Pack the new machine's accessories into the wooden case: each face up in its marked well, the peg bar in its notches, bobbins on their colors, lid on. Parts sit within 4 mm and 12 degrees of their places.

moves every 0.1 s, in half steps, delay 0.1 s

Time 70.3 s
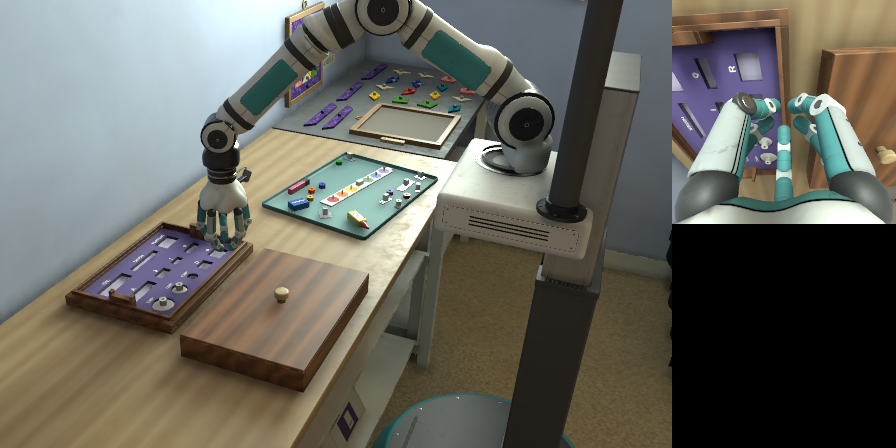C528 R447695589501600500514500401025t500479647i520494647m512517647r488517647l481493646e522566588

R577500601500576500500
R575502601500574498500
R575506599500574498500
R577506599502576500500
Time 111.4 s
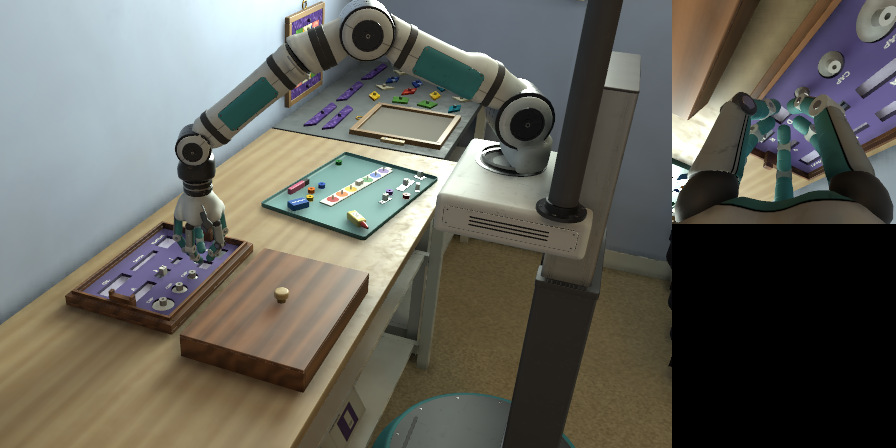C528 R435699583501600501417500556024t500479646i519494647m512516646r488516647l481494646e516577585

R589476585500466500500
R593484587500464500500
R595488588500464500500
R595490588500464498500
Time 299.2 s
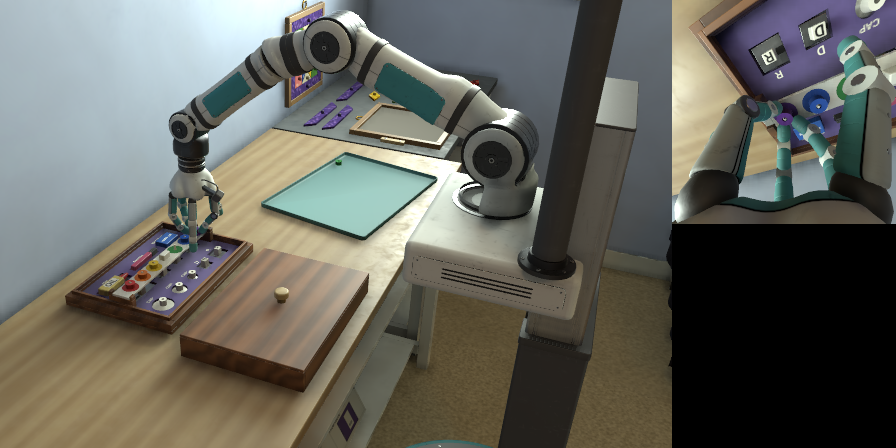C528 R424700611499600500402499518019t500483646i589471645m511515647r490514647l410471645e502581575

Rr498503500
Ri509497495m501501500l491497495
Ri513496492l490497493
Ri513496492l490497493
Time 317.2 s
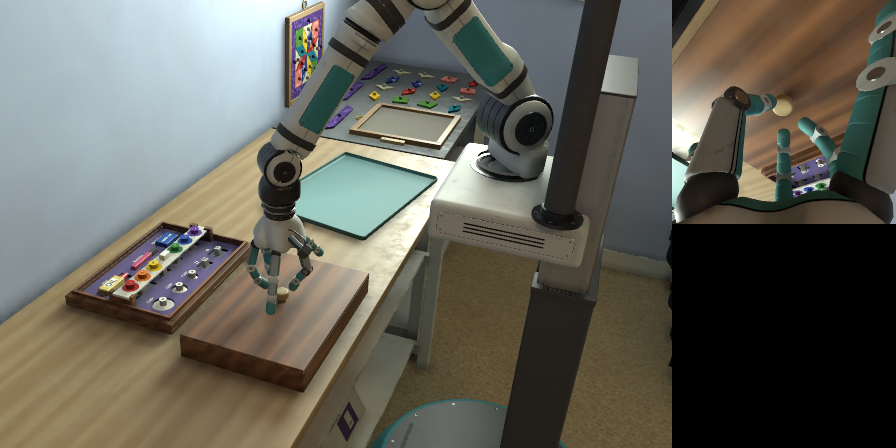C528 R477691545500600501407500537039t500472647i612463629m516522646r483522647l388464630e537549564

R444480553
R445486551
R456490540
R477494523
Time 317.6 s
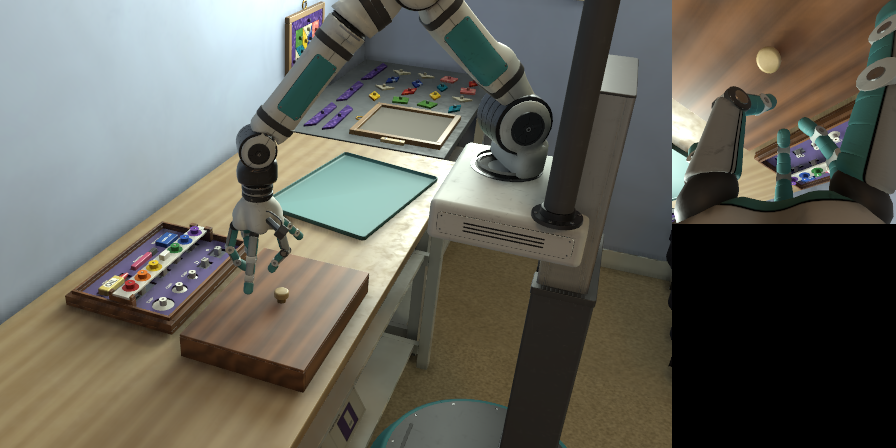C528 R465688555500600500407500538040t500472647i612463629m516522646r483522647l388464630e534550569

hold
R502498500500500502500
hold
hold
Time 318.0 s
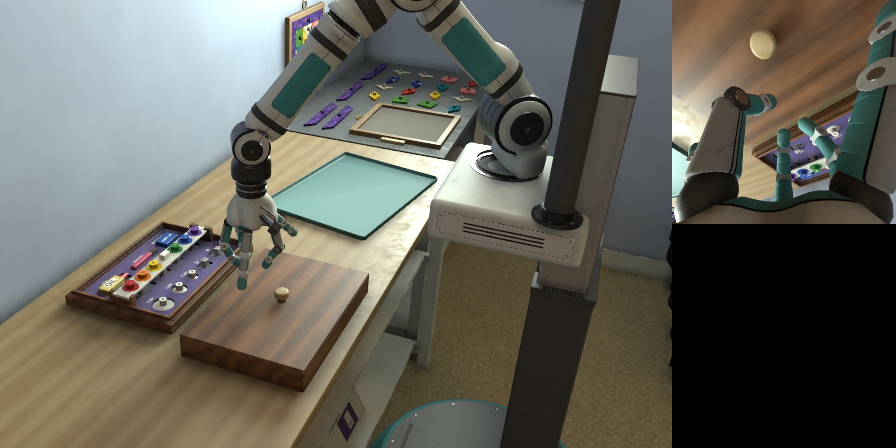C528 R463688557500600500407500537040t500472647i612463629m516522646r483522647l388464630e532551570

Rm501501500r500501500
Rt500491503i497501503m506507503r495508502l503501503
Rt500471506i488504509m517523506r483524505l512504509
Rt500456503i479507514m528539503r471539502l521507514
Rt500452497i477507514m530541497r470541497l523507513
Ri484505509m521529494r479528494l516505508
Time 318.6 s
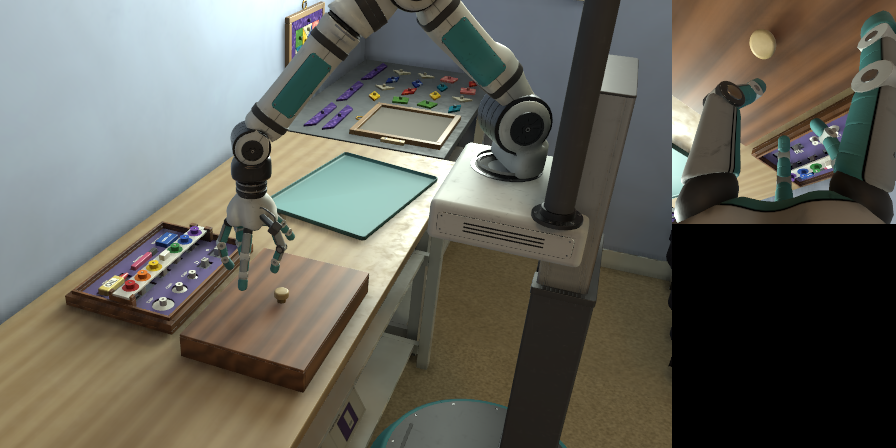C528 R463688557500600500407500538094t500444653i601467638m532544653r468544652l399467638e532551570

Rt500481495
Rr496505498
Rl501500501
R502496502t500506500i498501500m499499500r501499500l503501501
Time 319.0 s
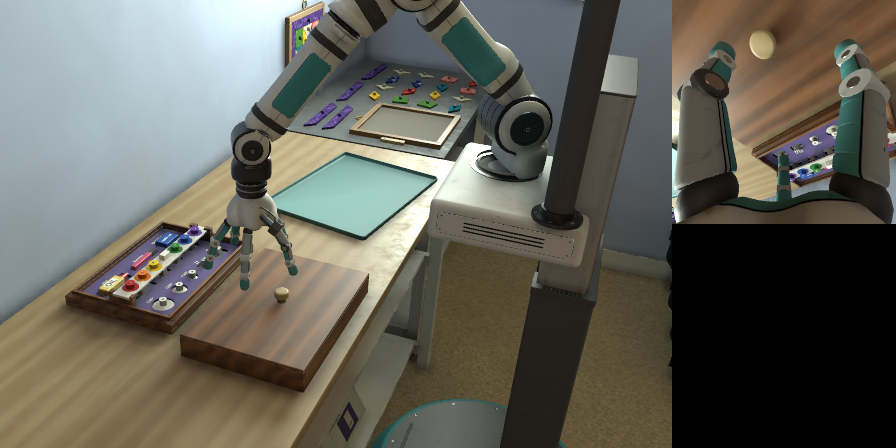C528 R463688557500600500407500538158t500410647i586472647m552572647r448572647l414472646e532551570

R497488508500494500500t500513500i495502500m497496500r504495500l506502500
R488482515500484500500t500512500i492503500m495494500r506493500l509503500
R472482526500470502500t500509500i491503500m495492500r506492500l510503500
R456486542500454502500t500506500i490503500m494492500r506492500l510503500
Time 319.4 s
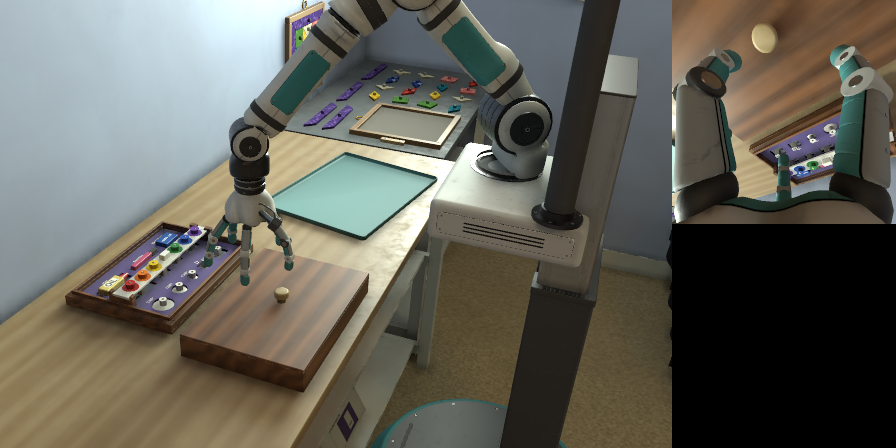C528 R462686558500600500405500532148t500421647i580474647m549568647r451567647l421474647e533551571

R440492558500436502500t500505500i490503500m494492500r506492500l510503500
R426498569499422504500t500504500i490503500m494492500r506491500l510503500
R421506574497418504500t500504500i490503500m494492500r506491500l510504500
R423510574497418504500t500506500i490503500m494492500r506491500l511504500
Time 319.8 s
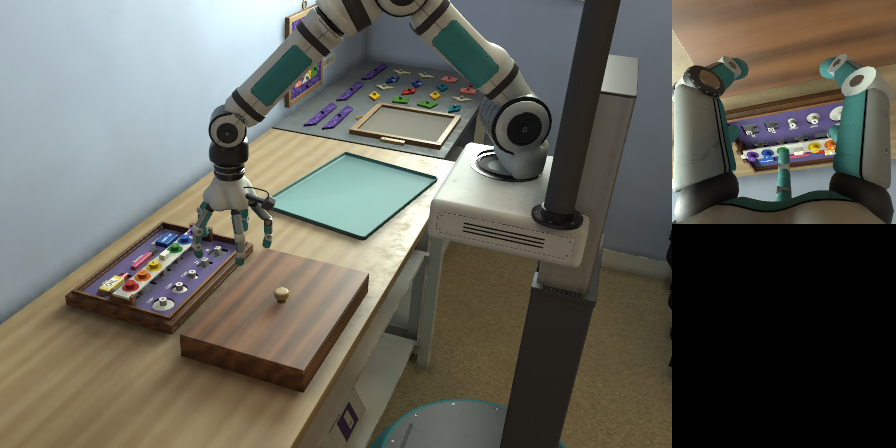C528 R448684570498600499401498486127t500428647i568478647m542558647r459557647l433478647e527555577

R421512574497418504500t500507500i490503500m494492500r507491500l511504500
R421516574497416504500t500508500i490504500m494491500r507491500l511503500
R426520571497420504500t500508500i489504500m494491500r507491500l511503500
R435522562497430504500t500508500i489504500m494491500r507491500l511503500
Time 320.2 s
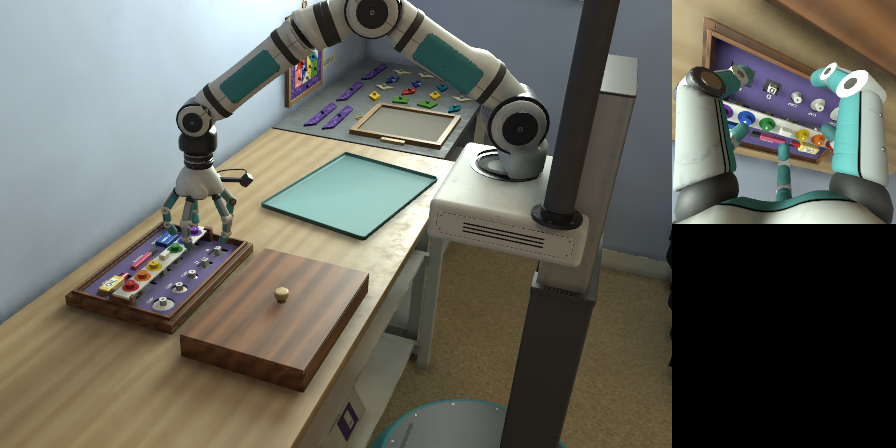C528 R430688586499600496428496431104t500436647i556482647m535548647r467546647l446483647e517569585

R449522550498444502500t500508500i489503500m493491500r507491500l511504500
R463522537498460502500t500509500i489503500m493491500r507490500l511504500
R477518523500474502500t500509500i489504500m493490500r507490500l511504500
R490512513500488502500t500510500i489504500m493490500r507490500l511504500
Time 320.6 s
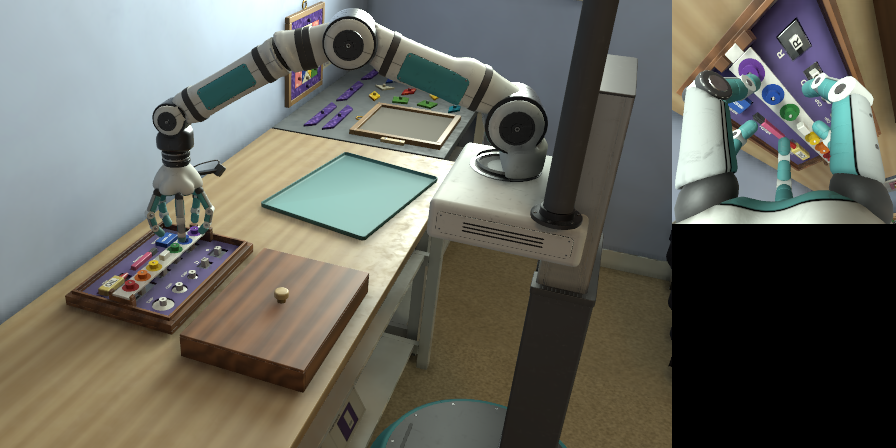C528 R418693597501600493464494407079t500447647i543486647m527537647r475535647l459487647e509585591

R499506506500496502500t500511500i489504500m493490500r507491500l511504500
R502502502t500511499i489504499m493491499r507491499l511504499
Rt500511499i489504499m493491499r507490499l512503499
Rt500511500i489504500m493491500r506491500l511503500
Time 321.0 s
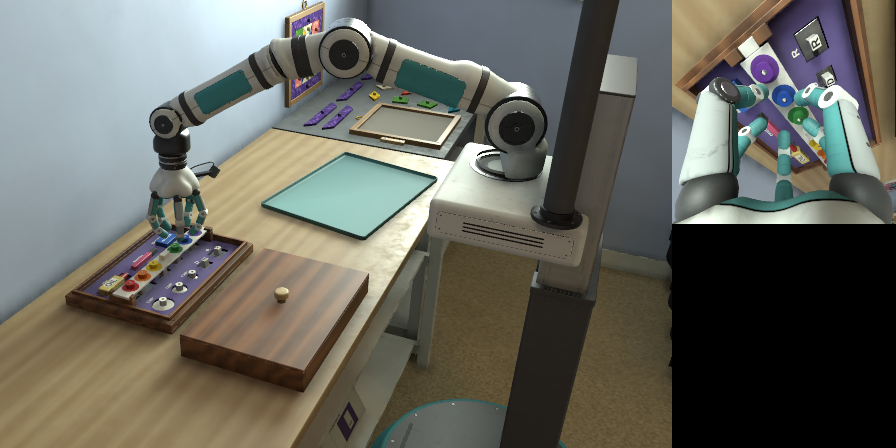C528 R417695599501600493470493405051t500460647i530491647m519526647r483524647l472491647e508588592

Rt500511500i495501500m494491500r503496500l505501500
Rt500511500i495501500m497496500r503496500l504501500
Rt500511500i496501500m498497500l502501500
Rt500501499i495502498m497496498r503496498l505502498
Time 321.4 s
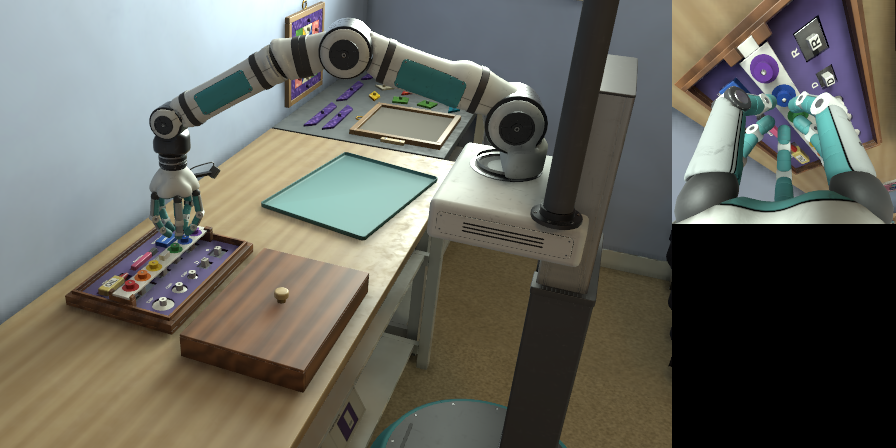C528 R416695599500600493470493405028t500474647i521493647m512516647r488517647l481494647e508588592

Rt500503498i490503496m494492496r505493496l509503496
Rt500502500i499500500m500499500r499500500l499500500
Rt500502500i499500500m500499500r500499500l501500500
Rt500504499i496501498m497496498r503496498l504501498
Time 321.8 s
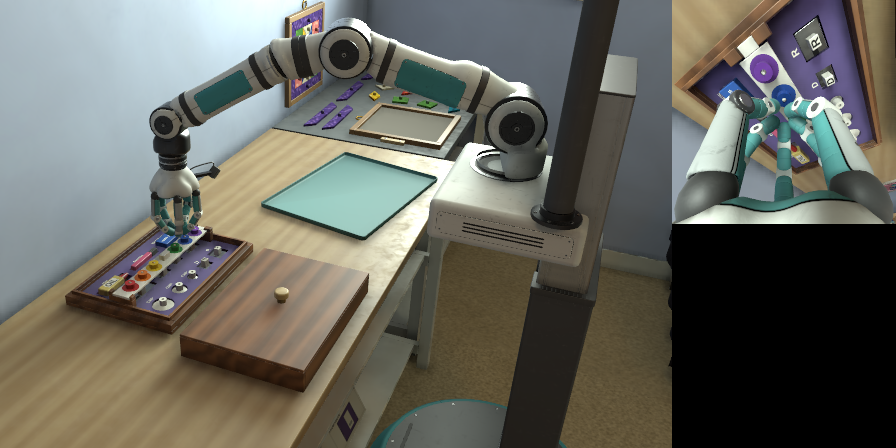C528 R416695599500600493470493405016t500479645i513496645m508511645r492511645l487496645e508588592

Rt500508496i489504494m493491494r507491494l510503494
Rm494492494l510503494
R504494499t500498502i507498503m504506503r496506503l493499503
R509484495
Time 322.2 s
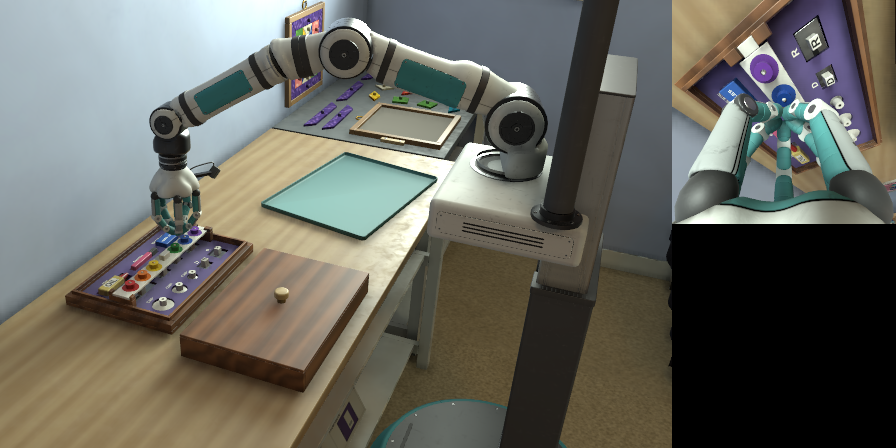C528 R416695599500600493470493405007t500485643i509496643m506508643r494508643l491496642e508588592

R518476488502500500500
R529474478504500501500t500499501
R543474465506500501500i501500501
R555476453508500501500
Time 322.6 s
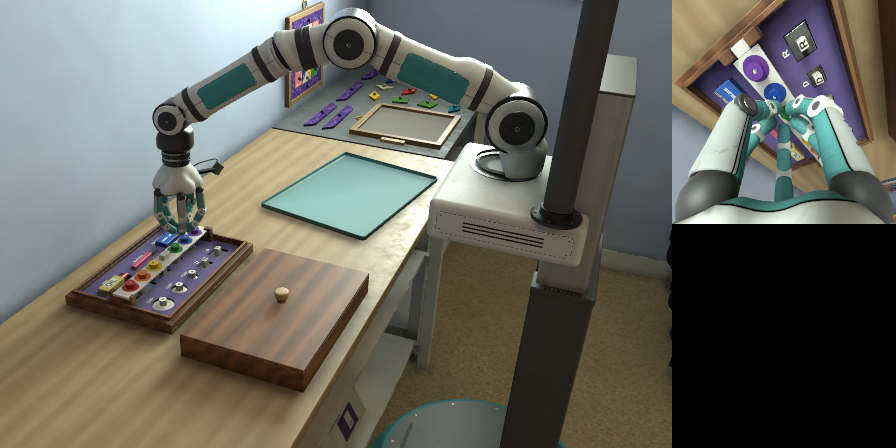C528 R420692596500600494470495405020t500482646i517494646m510514646r490514646l484495646e510581590

R555480451508500499500
R543488463506500499500
R527494481
hold
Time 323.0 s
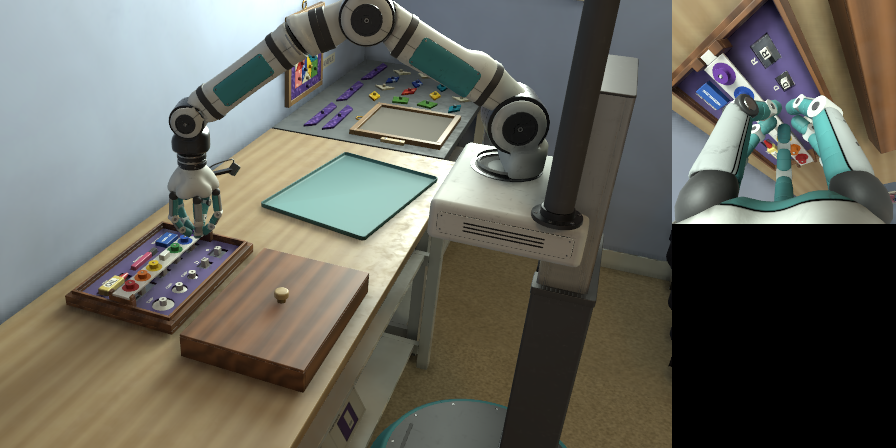C528 R430688586500600500470500405020t500482646i517494647m510514647r490515646l483495646e516569584

R504498501
hold
hold
R502496500t500497501i504499501m502502501r498502501l496498502
Rt500482506i524493507m511515506r489515506l481493506
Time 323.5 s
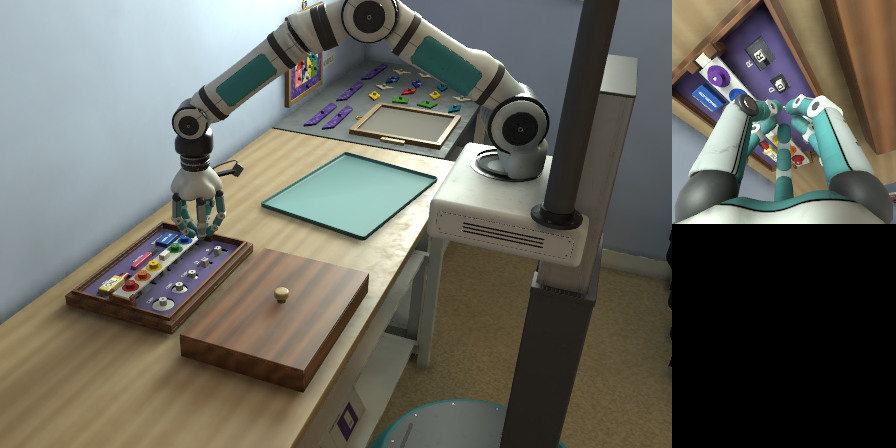C528 R431688586500600500470500405020t500482646i517494647m510514647r490515646l483495646e517568584

Rt500455507i558481504m523531507r476533507l443481504
Rt500445502i578475489m533545502r467545502l425476493
Rt500452495i564479481m530542496r470541496l432478482
Rt500472494m520528494r481527494
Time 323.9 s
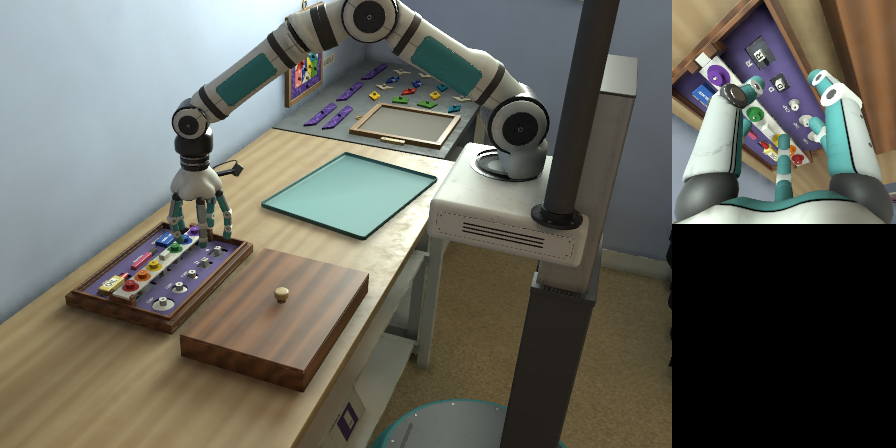C528 R431688586500600500470500405096t500440654i569478653m532543654r468544654l433478653e517568584

Rt500486495i515495490m511515494r489515494l482494488
Rt500494497i511496491l491497493
Ri509497493l492497493
R506494499500498500500t500509499m499499499r501499499
